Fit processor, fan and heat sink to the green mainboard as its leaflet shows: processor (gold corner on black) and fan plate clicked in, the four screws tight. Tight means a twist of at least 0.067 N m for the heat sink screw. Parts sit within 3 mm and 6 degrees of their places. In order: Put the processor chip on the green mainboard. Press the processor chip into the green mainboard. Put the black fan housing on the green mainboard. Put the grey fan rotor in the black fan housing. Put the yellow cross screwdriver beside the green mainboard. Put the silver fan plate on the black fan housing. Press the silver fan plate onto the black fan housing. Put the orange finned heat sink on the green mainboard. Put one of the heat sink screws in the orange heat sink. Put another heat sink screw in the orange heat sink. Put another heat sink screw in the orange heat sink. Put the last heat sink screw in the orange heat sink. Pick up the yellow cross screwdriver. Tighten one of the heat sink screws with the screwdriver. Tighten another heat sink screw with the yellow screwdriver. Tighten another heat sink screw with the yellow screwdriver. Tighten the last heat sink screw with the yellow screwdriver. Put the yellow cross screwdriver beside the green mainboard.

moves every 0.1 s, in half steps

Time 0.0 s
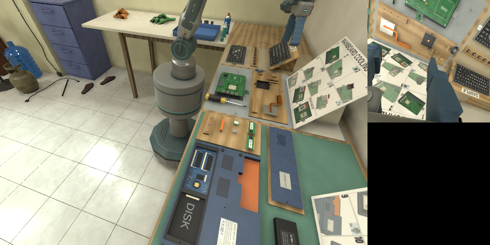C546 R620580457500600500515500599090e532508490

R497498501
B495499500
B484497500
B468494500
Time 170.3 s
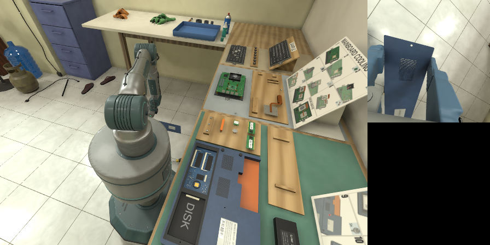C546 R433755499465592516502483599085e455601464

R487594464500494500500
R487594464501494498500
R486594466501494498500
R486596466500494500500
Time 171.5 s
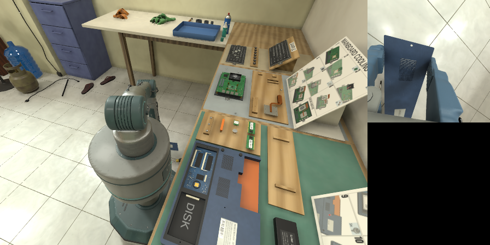C546 R426801483463592514492482598085e451648457

hold
hold
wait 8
R476500478499498502500
R449504457
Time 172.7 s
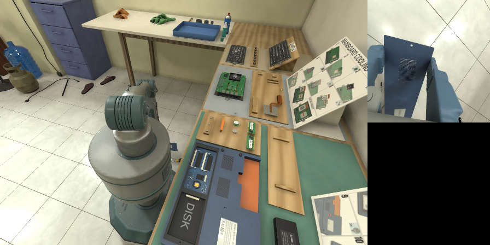C546 R423801481462592513491483598085e450648456

R429506440499498502500
R423506437501498503500
R421506433500496504500
R420506431
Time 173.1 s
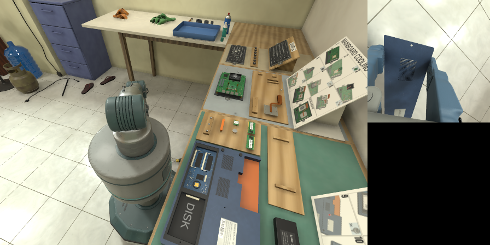C546 R408803468461591512490483598085e437649455

R421506433500496504500
R423506435
R431510440500498504500
R447516445
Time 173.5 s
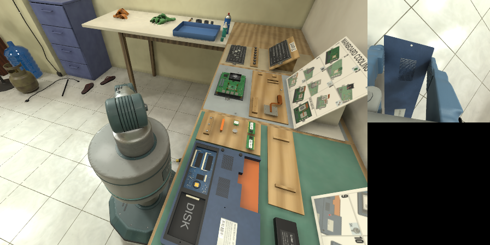C546 R393805456459590512489483598085e422651449

R471528455501498503500
R491534464
R504536474
R509534482
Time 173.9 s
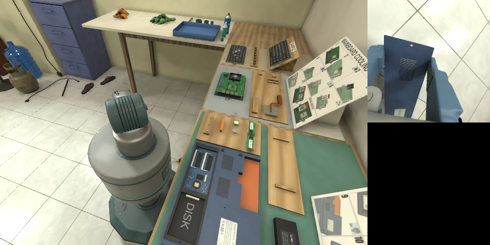C546 R392812449458590511489482598085e418658444

R511528490
R509520496
R503508502500500500500
hold
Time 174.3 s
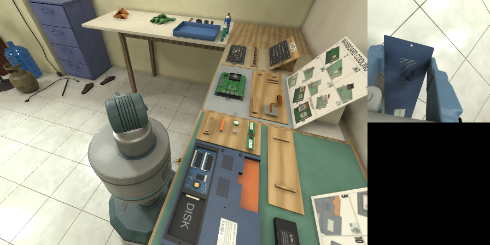C546 R393816448458590511489483598085e420663442

R500498500
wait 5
R502500501
R504502500
R506502501
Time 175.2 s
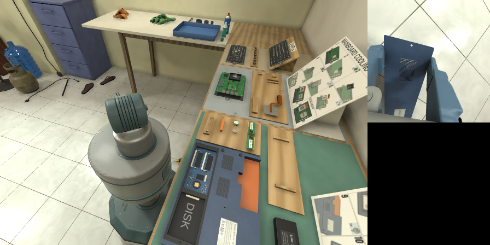C546 R393817449458590511489483598085e421664442

R507502500
hold
hold
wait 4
R511498505
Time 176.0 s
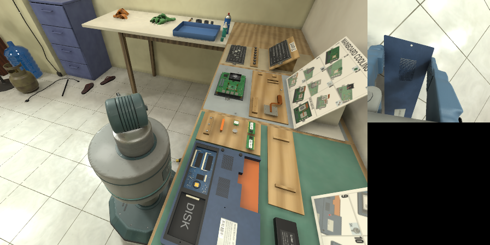C546 R394817449458590511489483598085e422664441

R524498507
R539498509502500501500
R547498507
R551498508
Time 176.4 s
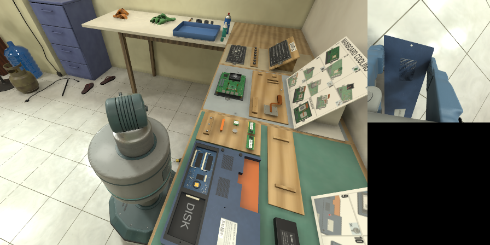C546 R400817450457590512489482598085e428665444

R553498509
R552498511
R544498508499502497500
R527496505
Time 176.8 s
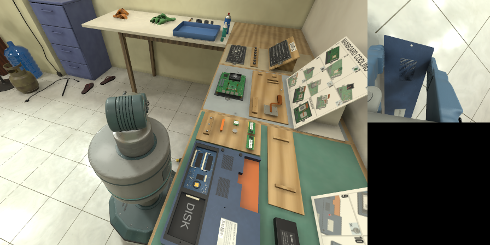C546 R410817452457590512489482598085e438665446

hold
hold
hold
R504498509
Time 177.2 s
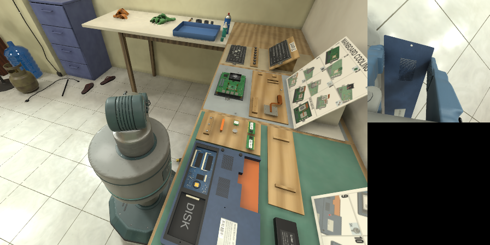C546 R412817452458590512489482598085e439665446

R510496518500504500500
R521496520
R533496515
R542498511
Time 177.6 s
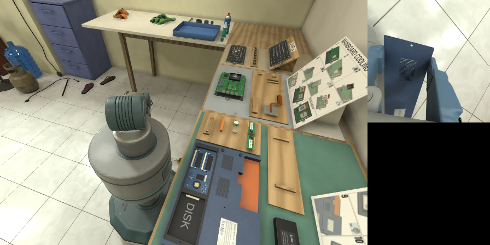C546 R415817456457590512491482598085e443664447

R548498510
R550498509
R548498510
R541498509
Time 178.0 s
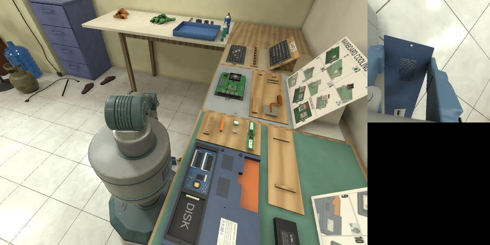C546 R425817458457590513491482598085e453665448

R534498506
R520498502
hold
hold
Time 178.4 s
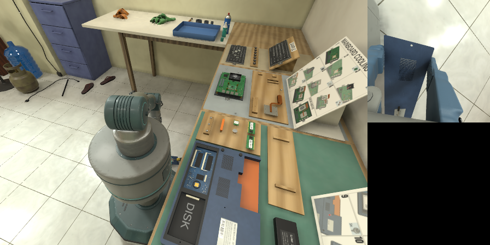C546 R429817458457590513491482598085e457665448

hold
hold
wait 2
R515496502500500500500
R527496505
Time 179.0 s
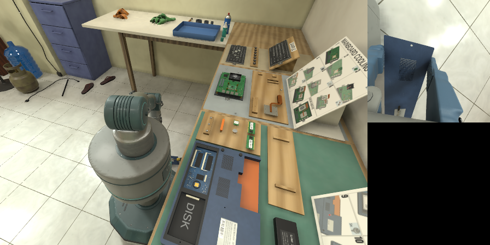C546 R431817459457590513491482598085e458665448

R541496509
R546498509500500500500
R550498509
R549498508
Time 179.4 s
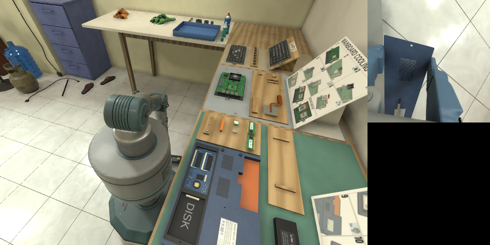C546 R440817460457589512491482598085e466665447

R541498506
R532498505
R519498504
hold
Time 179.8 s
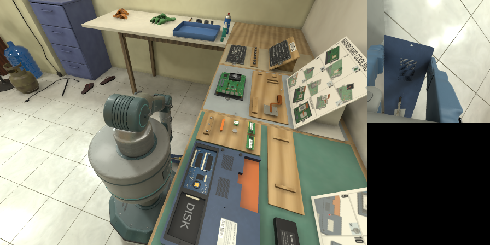C546 R446817462457589512491482598085e472665445

hold
hold
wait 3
R508496502502500492500
R514496504502500485500
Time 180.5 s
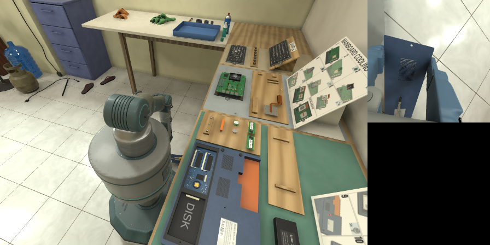C546 R446817462458590513491482598085e472665446

R512496503
R506496501
hold
hold
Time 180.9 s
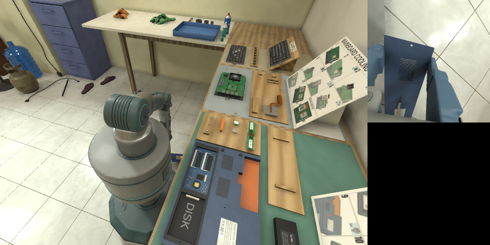C546 R447817462462592513490482598085e471663447

hold
R500498500502500497500
hold
hold
hold
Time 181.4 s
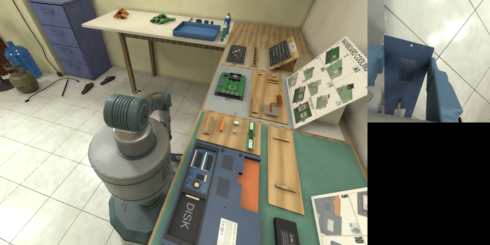C546 R447817462463592514490481598085e471663447

R504480509501498487500
R509464517503496476500
R509452524504494474500
R505454522502494480500
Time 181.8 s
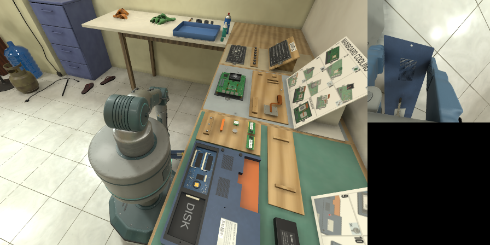C546 R449812465473595515486481597085e466655452

R502456527503494488500
R500458528501494491500
R500460528500494496500
R501464526500494496500
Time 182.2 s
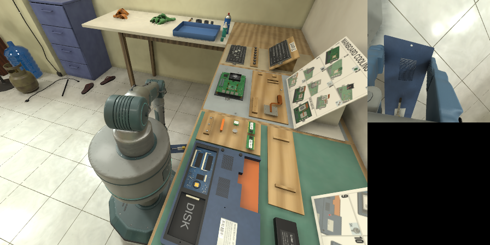C546 R449804470478596515481481596085e463647457

R500472519
R499478513499496497500
R499486509501498498500
hold
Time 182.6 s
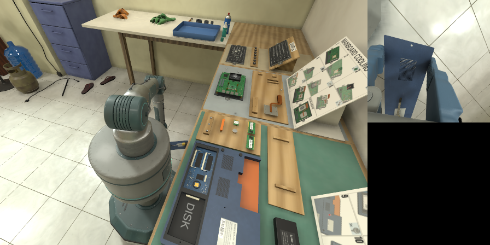C546 R449799474478597515478481596085e462642458

hold
hold
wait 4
R502494501
R501492503
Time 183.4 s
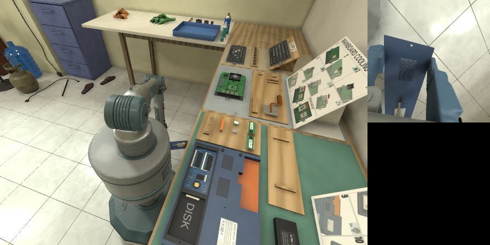C546 R449799473478596515478480596085e463642458

R500488507499498497500
R498484511499496497500
R500476516501496498500
R499470521501496498500
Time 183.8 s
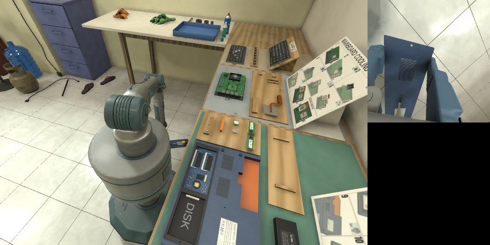C546 R449797475479597514476481595085e462640459

R500464523501494498500
R498460527499492497500
R497454531499492497500
R499448532499494497500
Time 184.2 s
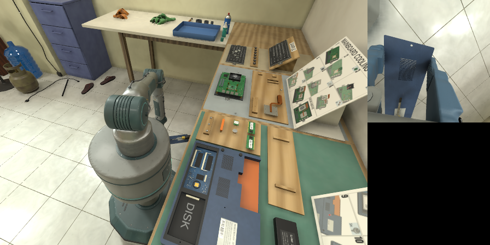C546 R448789481478597513472481594085e462633461

R502442536501494498500
R502434539501494498500
R502430539501494498500
R503426537
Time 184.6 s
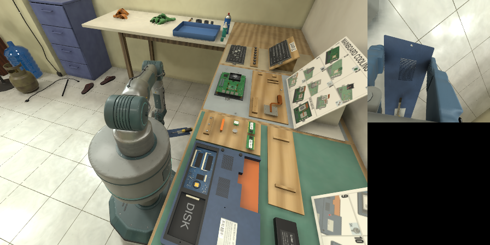C546 R449777488478597513468480593085e462621463

R506424536499498497500
R507424535499498497500
R507424535
R508424533501498498500
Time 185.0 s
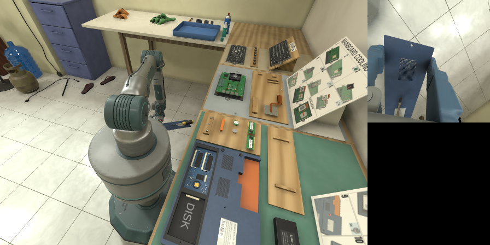C546 R450763496479597512467481592085e462608464

R510422534
R508422533
R507422530
R507422530502500497500
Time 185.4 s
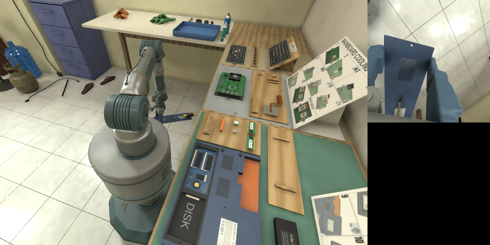C546 R452748503479597513466481592085e463595463

R507420527502502497500
R506420525
R505418522499504497500
R506418520499504497500
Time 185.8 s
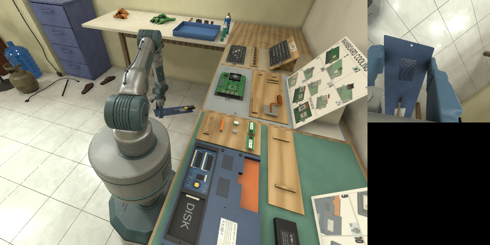C546 R453732508480597514468480593085e463583460

R505418519500504496500
R504418516502504497500
R503416514502506497500
R504416512500508496500
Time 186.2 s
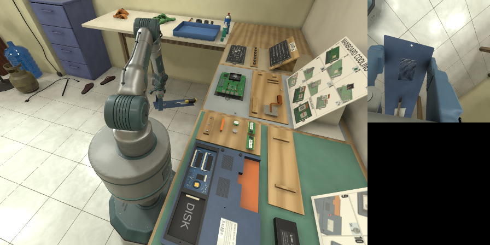C546 R454716512482597515471480594085e462570456

R504416512500508496500
R502416508500508496500
R501416505502508497500
R501414505500510496500
